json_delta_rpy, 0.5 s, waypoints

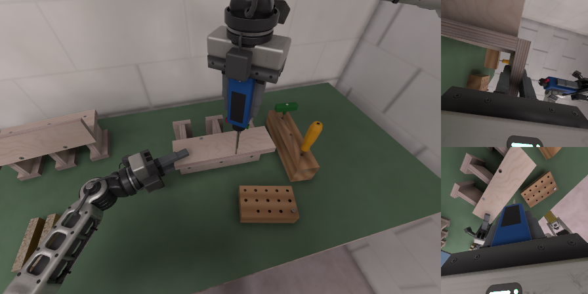R 405 -37 312, 1 0 -100, -42 -91 -1, 42. L 414 98 139, 51 -86 0, 0 0 100, 18. Base. Head 0 50. Camera 117 0 534, 64 1 -77, 1 -100 0

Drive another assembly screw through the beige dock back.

{"right": {"position": {"x": -73.6, "y": -101.8, "z": -33.5}, "rotation": {"roll": -0.1, "pitch": 0.5, "yaw": -15.8}, "grip": 0.29}, "left": {"position": {"x": 1.3, "y": 0.0, "z": -1.2}, "rotation": {"roll": -0.4, "pitch": -0.1, "yaw": 0.2}, "grip": 0.00}, "base": {"forward": -0.1, "left": 0.0, "turn_left": 0.0}, "head": {"pan": 0.1, "tilt": 0.0}}
